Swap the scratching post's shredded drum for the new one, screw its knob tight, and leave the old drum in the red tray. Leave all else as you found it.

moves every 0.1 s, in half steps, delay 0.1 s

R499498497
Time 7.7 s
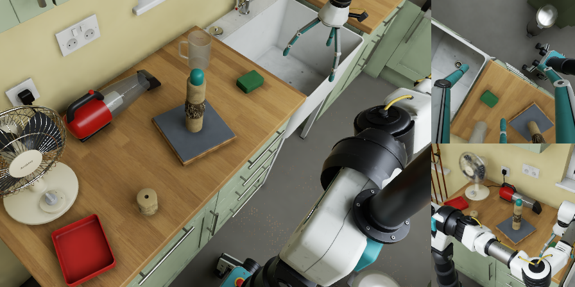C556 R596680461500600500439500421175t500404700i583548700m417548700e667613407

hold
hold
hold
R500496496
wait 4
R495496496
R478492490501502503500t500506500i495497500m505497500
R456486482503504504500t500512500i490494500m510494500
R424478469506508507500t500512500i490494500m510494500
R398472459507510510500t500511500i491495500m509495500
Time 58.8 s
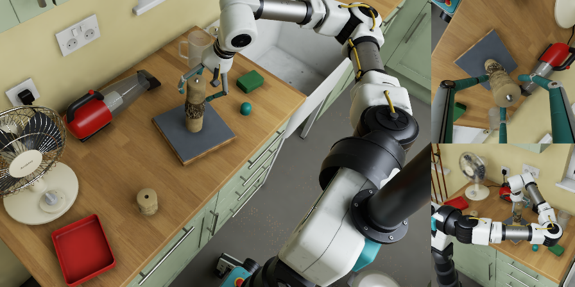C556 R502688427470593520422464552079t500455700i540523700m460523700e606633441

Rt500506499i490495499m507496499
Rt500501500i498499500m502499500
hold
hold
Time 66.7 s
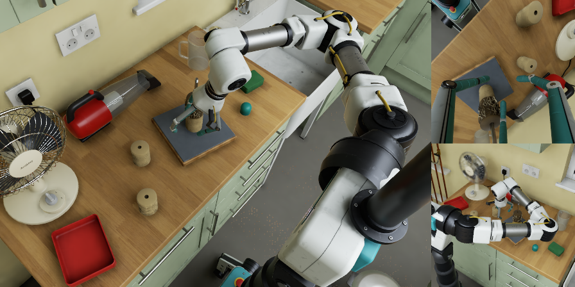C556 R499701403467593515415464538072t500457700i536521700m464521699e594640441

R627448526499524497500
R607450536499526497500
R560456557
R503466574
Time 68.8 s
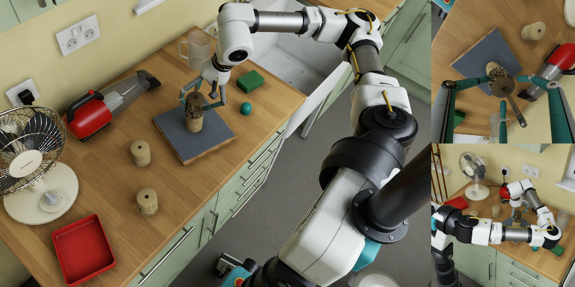C556 R502701427471594519422465552072t500457700i536521700m464521699e607637440

R502532496
hold
hold
hold
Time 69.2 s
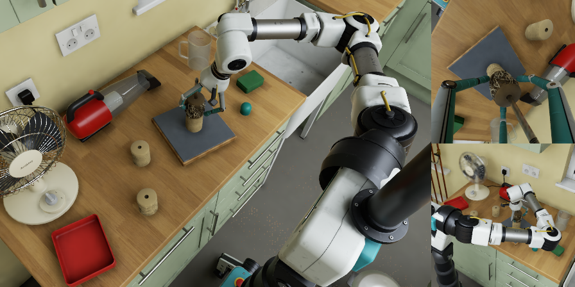C556 R502707427471594519422465552072t500457700i536521700m464521699e608639440

hold
Rt500503500i498498500m502498500
Rt500508500i493495500m507496500
Rt500512500i490494500m510494500
Rt500512500i489494500m510494500
Rt500502499i496498499m503498499
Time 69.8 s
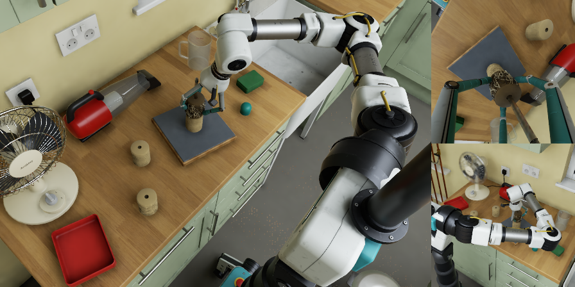C556 R502707427471594519422465552057t500465700i531517700m470517699e608640440

Rt500506498i490494497m509494497
Rt500511497i483490495m516490495
Rt500513497i483490495m518491495
R500494496
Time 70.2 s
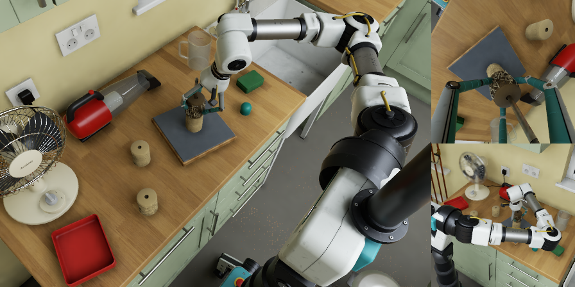C556 R502707427471594519422465552054t500467699i529517699m471516699e608640440

R500476496
R499452497
R499420497
R500394496
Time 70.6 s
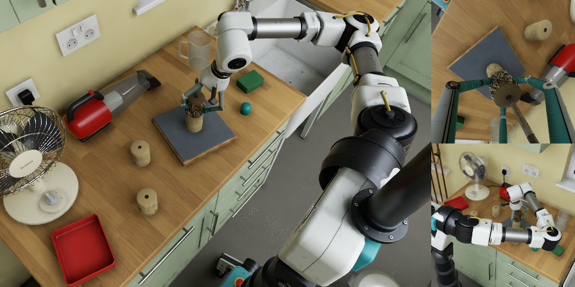C556 R502705427471594519422465552053t500467699i529516699m472517699e608639440

R500376496
R500366496
R500366496
R500370496
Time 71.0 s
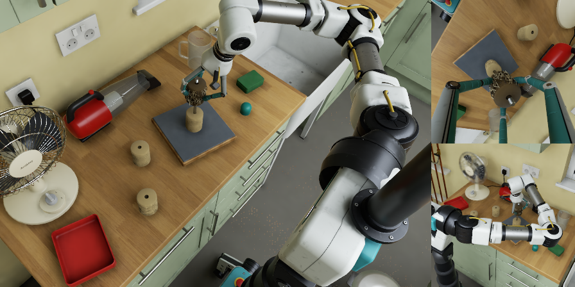C556 R502688427470594519422465552053t500467699i529516699m472516699e606634441

R500382496
R499394493
R492408483i482492495m516491496e473466501
R481420465502498501500e464464501
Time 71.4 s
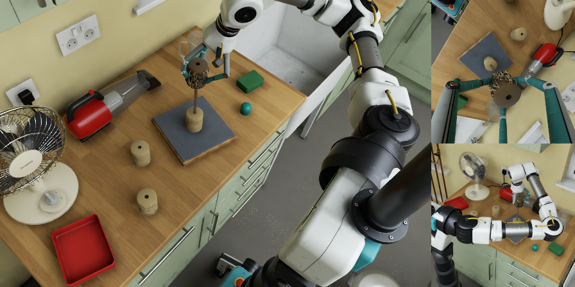C556 R502669427471594519422465552053t500467699i529516699m472517699e603628441

R465446442502490501500
R450472422500480500500
R439494403501476498500
R430508390500476500500
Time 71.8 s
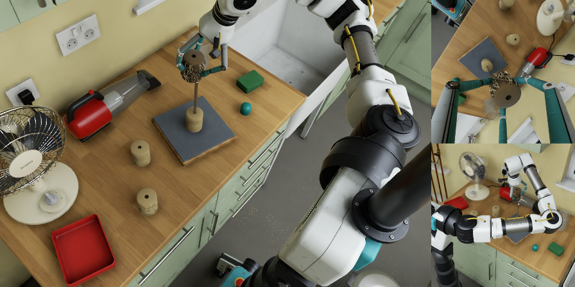C556 R498660420470593518420464548053t500467699i529517699m471516699e595623441

R424518383500478500500
R422524380500478500500
R424530383500474500500
R429536387500468500500
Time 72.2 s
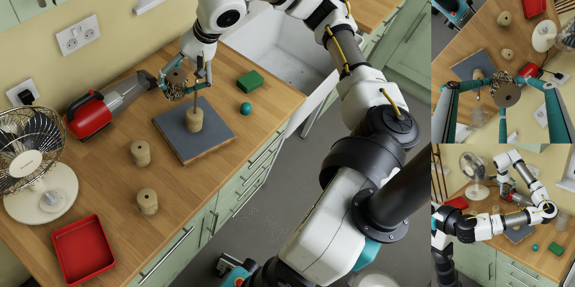C556 R487662404468594515414465538053t500467699i529517699m471516699e578623440

R430542390499466502500
R430546390499466502500
R428550389499470502500
R427552387500472500500
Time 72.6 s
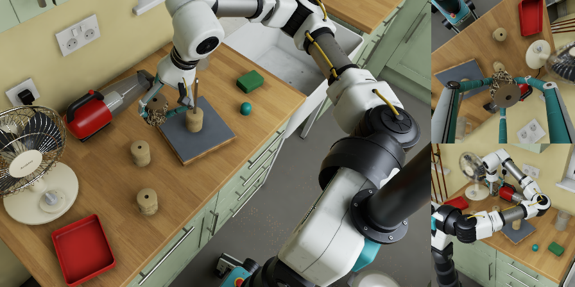C556 R475668386466594509409465523053t500467699i529517699m471516699e563626436

R427552387500472500500
R428552385500472500500
R428552385499474502500i483491496m518492496
R425552386499474502500
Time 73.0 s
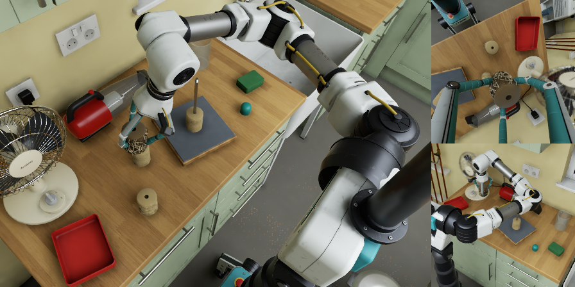C556 R464677369466594504407465509053t500467699i529517699m471516699e547629429

R425552386501474503500
R425554386500474500500
R427552387502474501500
R427552387499472502500
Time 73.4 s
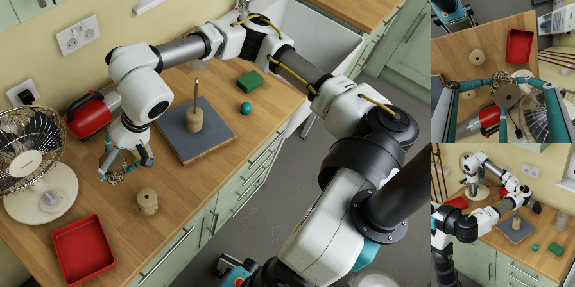C556 R452685352465594499406465496053t500468699i529517699m472517699e533633419

R431550393499470502500
R435550399499468502500
R438556405499472502500
R442566411499478502500
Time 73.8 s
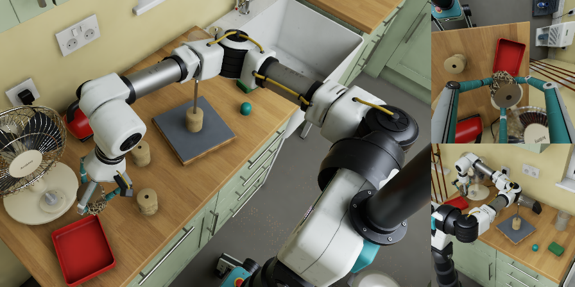C556 R441694335466594494408465482053t500468699i529517699m472517699e522637407

R450584422
R458596434
R471598453
R482590467
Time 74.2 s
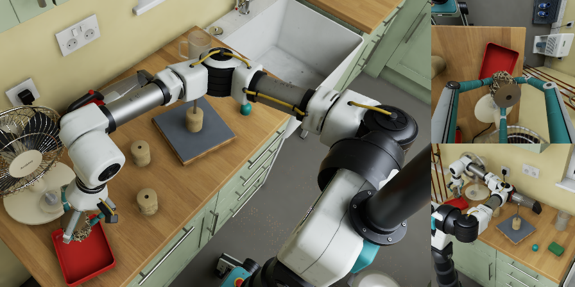C556 R432706322467594490410465474053t500468699i529517699m472517699e515643397

R491572481
R495552487
R499532493
hold
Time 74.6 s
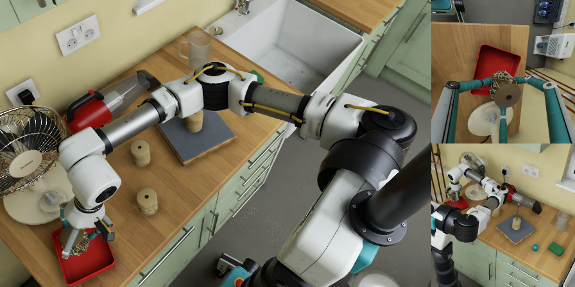C556 R430718318466594490410465473053t500468699i529517699m472517699e514649392

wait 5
R501498498
hold
hold
R501516498e502516496
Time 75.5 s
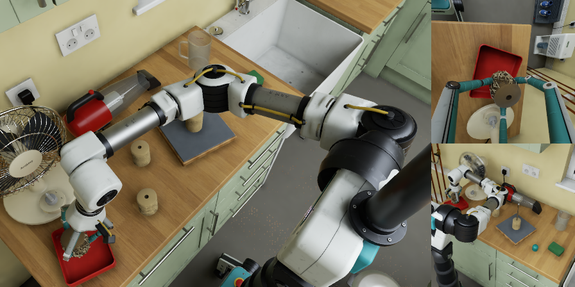C556 R430720318466593490410464473053t500468699i529517699m472517699e514650392

R501534498e504526495
R501552498e505534494
R501556498e505530494
R501548498e505526494
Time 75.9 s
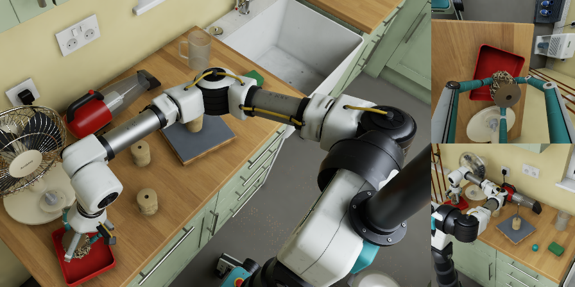C556 R430725318466594490410465474053t500468699i529517699m472517699e514653392

R501538498e503522493
R502522496
hold
hold
